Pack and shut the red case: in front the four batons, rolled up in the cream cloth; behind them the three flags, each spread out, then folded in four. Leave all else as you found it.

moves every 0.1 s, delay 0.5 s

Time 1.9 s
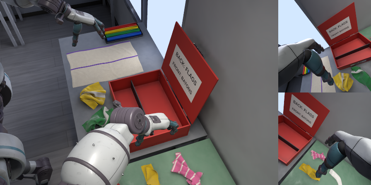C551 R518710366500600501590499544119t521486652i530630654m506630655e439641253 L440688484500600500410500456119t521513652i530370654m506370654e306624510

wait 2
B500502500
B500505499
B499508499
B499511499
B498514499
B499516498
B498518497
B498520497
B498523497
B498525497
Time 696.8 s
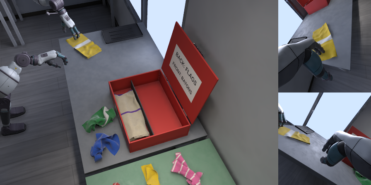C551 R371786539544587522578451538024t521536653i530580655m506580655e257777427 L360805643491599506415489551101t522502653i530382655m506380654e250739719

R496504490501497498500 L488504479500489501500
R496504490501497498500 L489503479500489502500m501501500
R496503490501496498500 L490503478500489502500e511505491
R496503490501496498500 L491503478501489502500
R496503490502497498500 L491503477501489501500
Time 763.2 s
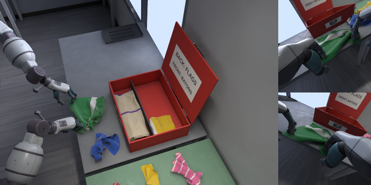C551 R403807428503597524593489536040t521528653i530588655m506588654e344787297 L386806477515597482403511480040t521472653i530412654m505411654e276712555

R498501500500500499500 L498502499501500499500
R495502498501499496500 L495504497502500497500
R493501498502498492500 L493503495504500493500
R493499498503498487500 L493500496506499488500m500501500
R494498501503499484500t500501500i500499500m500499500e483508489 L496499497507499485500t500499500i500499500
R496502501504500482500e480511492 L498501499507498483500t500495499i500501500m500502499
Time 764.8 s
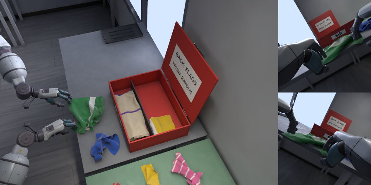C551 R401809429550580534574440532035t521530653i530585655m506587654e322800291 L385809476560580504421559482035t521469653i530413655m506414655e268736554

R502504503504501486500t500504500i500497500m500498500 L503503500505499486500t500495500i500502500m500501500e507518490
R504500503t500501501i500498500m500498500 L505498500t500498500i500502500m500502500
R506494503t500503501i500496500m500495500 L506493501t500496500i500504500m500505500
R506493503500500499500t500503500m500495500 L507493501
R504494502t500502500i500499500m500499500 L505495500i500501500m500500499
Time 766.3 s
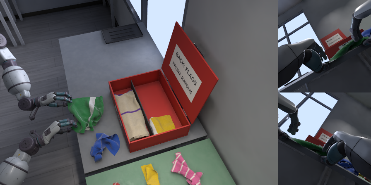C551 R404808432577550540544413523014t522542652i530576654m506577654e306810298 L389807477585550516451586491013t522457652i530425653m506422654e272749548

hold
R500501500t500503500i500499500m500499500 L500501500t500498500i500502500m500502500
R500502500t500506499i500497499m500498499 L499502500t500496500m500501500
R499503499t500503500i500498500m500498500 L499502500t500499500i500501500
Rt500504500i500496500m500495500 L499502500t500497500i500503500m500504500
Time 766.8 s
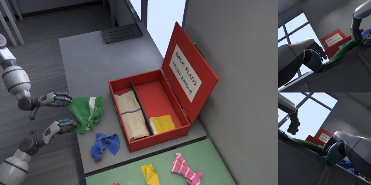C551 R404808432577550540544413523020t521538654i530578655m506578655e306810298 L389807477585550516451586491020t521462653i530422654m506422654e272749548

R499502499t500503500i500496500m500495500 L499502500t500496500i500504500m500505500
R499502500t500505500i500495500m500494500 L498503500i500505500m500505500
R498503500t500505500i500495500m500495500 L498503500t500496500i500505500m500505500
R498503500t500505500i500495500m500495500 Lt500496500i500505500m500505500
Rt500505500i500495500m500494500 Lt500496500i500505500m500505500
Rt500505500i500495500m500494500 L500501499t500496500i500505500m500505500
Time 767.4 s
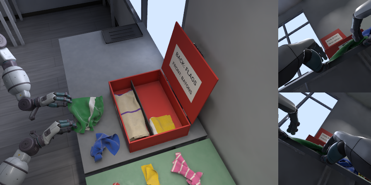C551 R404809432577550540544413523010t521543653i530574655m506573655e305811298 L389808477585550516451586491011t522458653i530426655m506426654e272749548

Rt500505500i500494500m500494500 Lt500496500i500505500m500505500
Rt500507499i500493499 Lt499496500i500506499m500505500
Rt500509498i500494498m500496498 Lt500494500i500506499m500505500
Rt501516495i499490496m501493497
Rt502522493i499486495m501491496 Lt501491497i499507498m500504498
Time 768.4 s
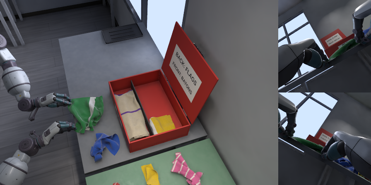C551 R403810432577549540544413523000t521550654i530566656m506564656e304811298 L388809477585550516451586491000t521452655i530436655m506436656e271750548

R505468493497502508500m501492496e523488492 L502468500498498508500e498477510
R505460492497502509500e530484491 L503460500498498509500e497472511
R504462491496502510500e532482492 L502461500497498510500e497473510
R505462491496502510500e533481494 L503461500497498510500e498472509
R506462491496502510500e533481496 L502461500497498510500e499472508
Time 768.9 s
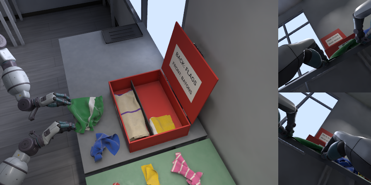C551 R404808431576552539546415524000t521550655i530566656m506562655e306810297 L388807477584552517449585489000t521450654i530437655m506438656e271748549

R506462491496502509500e533481499 L502461500498498510500e500473507
R505462491495502509500 L502461500498498510500e501473506
R504461491495502509500 L502461500497498510500e502472505
R503461491496502510500 L501461499497498510500e504471504
R503462492496502510500 L501462499497498510500e505471503
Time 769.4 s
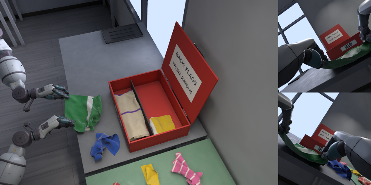C551 R406789427568566532561425527000t521550654i530566656m506562655e321801294 L389788477573566517436575484000t521450654i530437655m506438656e270735553

R503462492496502510500 L500462498498498510500e506471502
R502461493496502509500 L500461499498498510500e505472501
R501462493496502509500 L499461498497498510500e506470500
R500462493496502509500 L499462499497498510500
R500462494495502510500 L498462498497498510500
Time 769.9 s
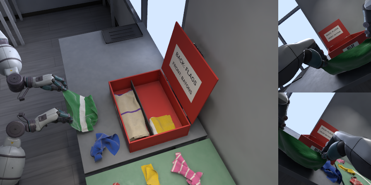C551 R408771422557578525573438529000t521551654i530566656m506562655e338792296 L389769476560578515425562479000t521450654i530437655m506438656e271721556

R500461495495502510500 L498462498498498510500
R499461495495502509500e531473525 L498462498498498510500e508471497
R498462496496502509500e530472525 L497463498497498510500e507470496
R498467496497502508500 L497467498497498508500e505473496
R498481498498501505500 L497482499499499505500e503487498
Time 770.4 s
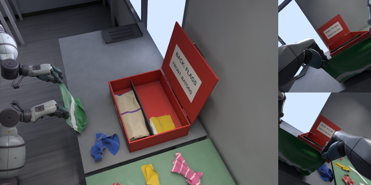C551 R407752418545588518582452531000t521551654i530566656m506562655e353782305 L388751475546588513416548474000t521450654i530437655m506438656e274707556

Rt502520493e506494505 L499493500500499502500
hold
hold
hold
hold
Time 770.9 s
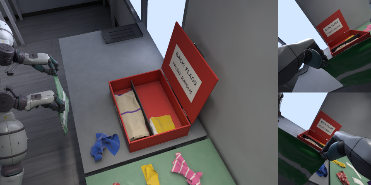C551 R406736416533594512589465531000t521551654i530566656m506562655e366771316 L386735474533594511411535470000t521450654i530437655m506438656e276695554

hold
hold
hold
hold
hold
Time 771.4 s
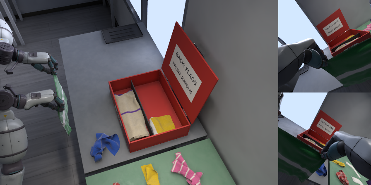C551 R406736416532594512589466531000t521551654i530566656m506562655e366770316 L386735474532594511411534469000t521450654i530437655m506438656e277694554

hold
hold
hold
hold
hold
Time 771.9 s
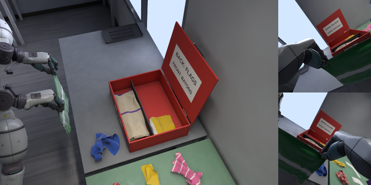C551 R406736416532594512589466531000t521551654i530566656m506562655e366770316 L386735474532594511411534469000t521450654i530437655m506438656e277694554

hold
hold
hold
hold
hold
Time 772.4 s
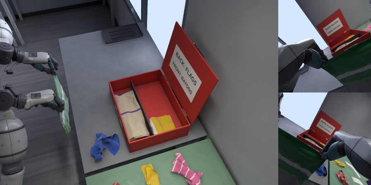C551 R406736416532594512589466531000t521551654i530566656m506562655e366770316 L386735474532594511411534469000t521450654i530437655m506438656e277694554

hold
hold
hold
hold
hold
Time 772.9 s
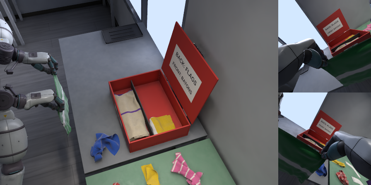C551 R406736416532594512589466531000t521551654i530566656m506562655e366770316 L386735474532594511411534469000t521450654i530437655m506438656e277694554

hold
hold
hold
hold
hold
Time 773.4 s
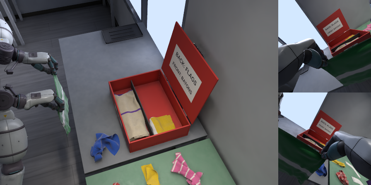C551 R406736416532594512589466531000t521551654i530566656m506562655e366770316 L386735474532594511411534469000t521450654i530437655m506438656e277694554

hold
hold
hold
hold
B500502500
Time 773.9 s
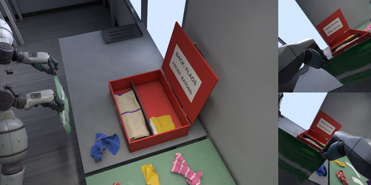C551 R406736416532594512589466531000t521551654i530566656m506562655e366770316 L386735474532594511411534469000t521450654i530437655m506438656e277694554

B500505500
B500509500
B499513500
B499517501
B499520501
B499523501
B499526500
B499529500
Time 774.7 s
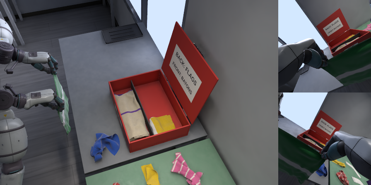C551 R405736418532594512589466531000t521551654i530566656m506562655e365770319 L385735476532594511411534469000t521450654i530437655m506438656e276694557

B499531500
B499533501
B499536501
B498538501
B498539501
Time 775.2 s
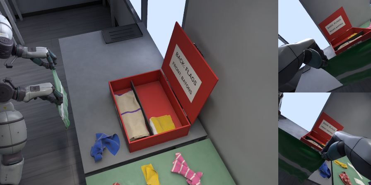C551 R401736429532594512589465531000t521551654i530566656m506562655e361770330 L381735487532594511411534469000t521450654i530437655m506438656e271694568

B498540501
L500500501 B499542501
B498543500
B498543501
B498542501
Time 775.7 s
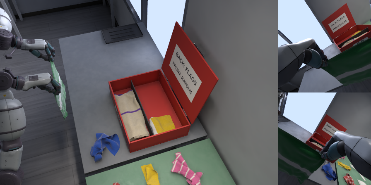C551 R395736446532594512589466531000t521551654i530566656m506562655e354770347 L374735504532594511411534469000t521450654i530437655m506438656e264694585

B499542501
B499542501
B498541501
B498540501
B498538500
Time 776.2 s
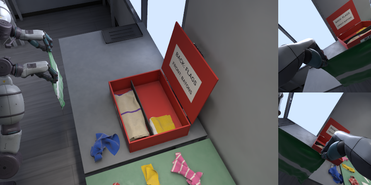C551 R387736466532594512588465531000t521551654i530566656m506562655e347770367 L366735524532594511412534468000t521450654i530437655m506438656e255694605

B499537501
B499535501
B499532501
B499529500
B499527500
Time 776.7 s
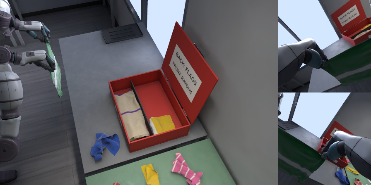C551 R379736486532594512588465532000t521551654i530566656m506562655e339770386 L358735544532594512412534468000t521450654i530437655m506438656e247694624

B499524500
B499521501
B499518501
B499514501
B499510500
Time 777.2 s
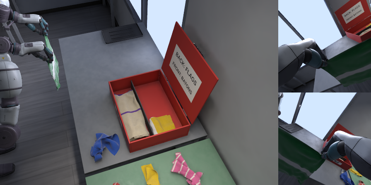C551 R373736501532594512588465532000t521551654i530566656m506562655e334770401 L352735559532594512412534468000t521450654i530437655m506438656e241694639

B500507500
hold
hold
hold
hold
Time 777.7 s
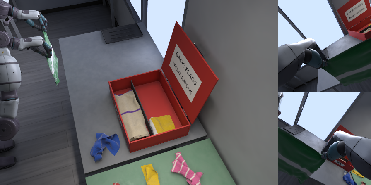C551 R369736510532594512588465532000t521551654i530566656m506562655e330770409 L348735568532594512412534468000t521450654i530437655m506438656e238694647

hold
hold
hold
hold
L500500500
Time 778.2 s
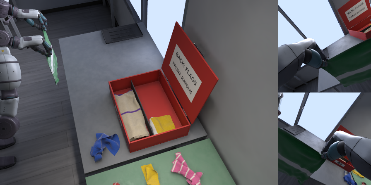C551 R369736511532594512588465532000t521551654i530566656m506562655e330770410 L348735569532594512412534468000t521450654i530437655m506438656e238694647

hold
hold
R500500500
R500505500500500501500 L500505500500500501500
R500515499499501502500 L501514501499501502500
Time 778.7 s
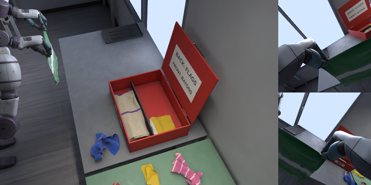C551 R369736511532594512588465532000t521551654i530566656m506562655e330770410 L348735569532594512412534468000t521450654i530437655m506438656e238694647

R501526499498502504500 L502525502499502504500
R503533501497501505500 L504533503498501505500e502512500
R508537503497500506500 L508537503498500506500e506510499
R514539505498500506500 L514539505498500506500
R522538506498500507500 L521538508498500507500
R528538509497500507500 L527539511497500507500
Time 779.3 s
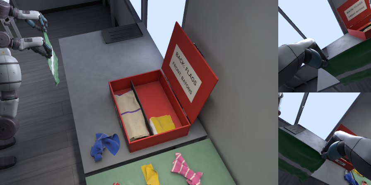C551 R369741511530595511590468531000t521551654i530566656m506562655e328773409 L348740569530595511411532469000t521450654i530437655m506438656e238697648

R532536511497500507500 L532537512497500507500e518510493
R533537512498500507500e501503508 L533537513498500507500e520509491
R533536511498500507500 L533536512498500507500e523509489
R533535510498500506500 L532535511497500507500e522510489
R532536511498500506500 L532535511497500507500
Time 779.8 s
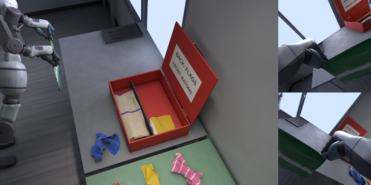C551 R376759513519598507593480532000t521551654i530566656m506562655e324778409 L356758572519598507408520468000t521449654i530437655m506438656e243703646

R533535512498500506500 L532535513498500507500
R535532512498500507500 L534533513498500506500
R536531512497499507500 L535532513498500506500e526511483
R537529512498499506500 L537529513497500506500e526509482
R538527513498500506500 L538526514497500506500e529509479
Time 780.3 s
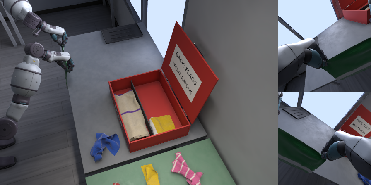C551 R391778519507600502594493532000t521551654i530566656m506562655e325780415 L371776577506600502406507467000t520449654i530437655m506438656e254708641

R538524513498500506500 L538524514498500506500e530511477
R538519514498500505500 L538520514498500506500e530510475
R536516512498500505500 L535517513498500505500e529510475
R534513512498500504500 L533513512498500505500e528509474
R530511511499500504500 L530511510499500504500e524509475
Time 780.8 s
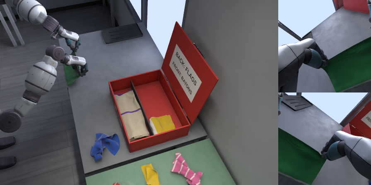C551 R409793525494600498594507533000t521551654i530566656m506562655e329777426 L388792583494600498406494467000t520449654i530437655m506438656e267713632

R527508509499500503500 L526508509499500503500e521507477
R522506507499500502500 L521507508500500502500
R518504506499500501500 L517505507500500502500
R512503504499500501500 L512504505
R506501502
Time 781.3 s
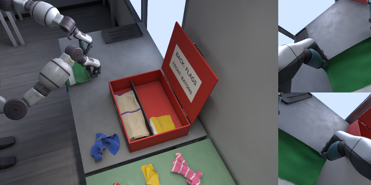C551 R425801531483598494593517532000t521551654i530566656m506562655e335768442 L405800589484598494407483468000t520449654i530437655m506438656e282718619

hold
L500499500500500500500
L500499500
hold
hold
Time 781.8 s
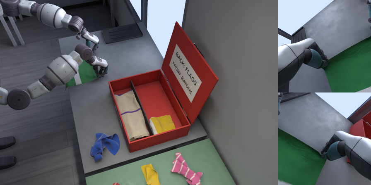C551 R433804533479598493592522532000t521551654i530566656m506562655e337762450 L413803592480598493407479468000t520449654i530437655m506438656e288721611

hold
hold
hold
hold
hold
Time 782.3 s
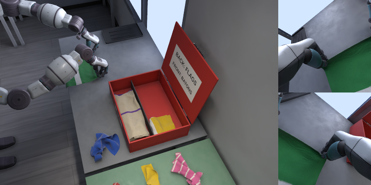C551 R433803533480598493592521532000t521551654i530566656m506562655e337762450 L413802592480598493407479468000t520449654i530437655m506438656e288721611

hold
hold
hold
hold
hold
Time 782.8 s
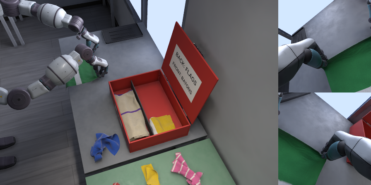C551 R433803533480598493592521532000t521551654i530566656m506562655e337762450 L413802592480598493407479468000t520449654i530437655m506438656e288721611

hold
R507502502499500503500 L506502502499500503500
R513505504498500505500 L512504505498500506500
R517506506498500507500 L516506505498500507500
R516508506497500507500 L516507506498500507500
R515504506498500506500 L515504505498500506500
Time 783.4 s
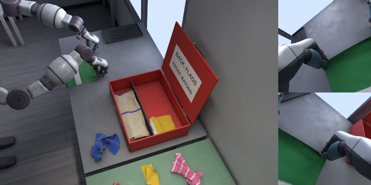C551 R433803533480598493592521532000t521551654i530566656m506562655e337762450 L413802592480598493407479468000t520449654i530437655m506438656e288721611

R511501504498500504500 L511502504499500505500
R506500501
hold
L500500501
hold
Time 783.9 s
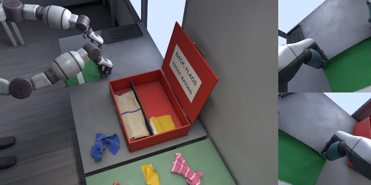C551 R439806536469595490589532531000t521551654i530566656m506562655e341749465 L419805594470595489410468469000t520449654i530437655m506438656e299724595

hold
hold
Rt502519494m500494497 Lt503483494m500506496
R500500500t501510496i499495498m500500498 Lt502491496i499501499m500501497
Rt501497498i499503498m500508499 Lt501503499i500494500m500492499
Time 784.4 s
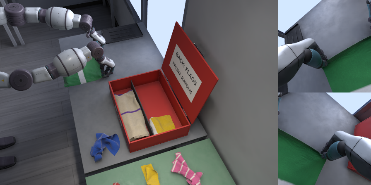C551 R441806536468594489589534531000t521551654i530566656m506562655e341745469 L420805594468594489411466469000t520449654i530437655m506438656e302725590

Rt501490499i499506498m500513500 Lt501509499i500491500m500487500
Rt501488500i500508499m500512500 Lt502510500i500488500m500488500
Ri500507500m500506500 Li500490499m500494500
Rt500497500i500503500 Lt500503501i500496500
hold
Lt500499500i500501500
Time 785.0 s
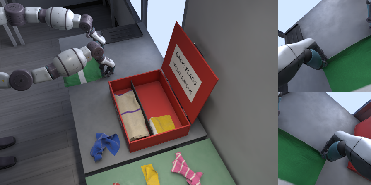C551 R441806536468594489589534531000t521549653i530569654m506569654e341745469 L420805594468594489411466469000t521452653i530433655m506431655e302725590

hold
R501500501 L501500500
R504501502501500497500 L504501502501500497500
R507501503502500494500 L507501503502500494500
R508502502503500491500 L508501504503500491500
R509500503504500489500i500501501 L510500503504500489500
R510501502504500489500 L511500503504500489500
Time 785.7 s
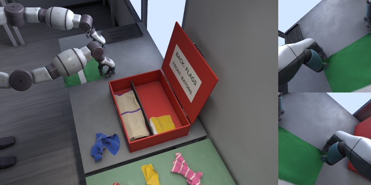C551 R441806536468594489589534531014t522541653i530575654m506575655e341745469 L420805594468594489411466469013t522459654i530425655m506425654e302725590

R510500504504500490500 L511500503503500489500e492497514
R511499504504500490500 L510499504503500490500
R510496503503500491500 L509497505503500491500
R507490502503500493500 L507490502502500492500
R503482501502500494500 L504481501502500494500
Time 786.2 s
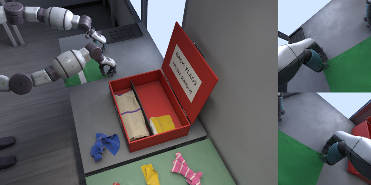C551 R445806537481598493593521532014t522541653i530575655m506575655e340752463 L425805596480598494408479468013t522459653i530425655m506425654e298725596

R498473499502500495500 L499471501501500495500
R495469499501500496500e503500484 L496470498501500496500
R496480498501500498500 L496481499
R499493500 L499493499
L500501500500500500500
